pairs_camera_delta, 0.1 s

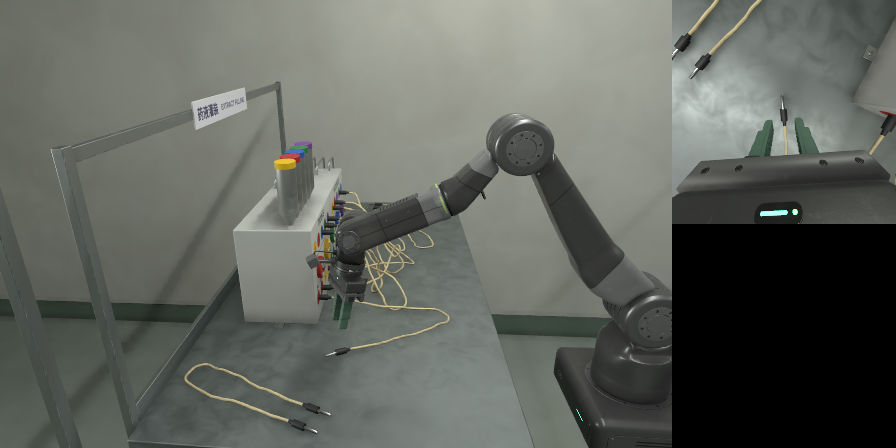R 9 222 1078, -15 95 29, -34 -32 88, 30. Base. Camera 686, -5 -93 -36

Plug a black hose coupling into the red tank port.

position x=-3 y=+22 z=+5 rotation rx=+0.0 ry=-0.9 rz=-0.4 | base forward=+0 left=+0 turn_left=+0.0
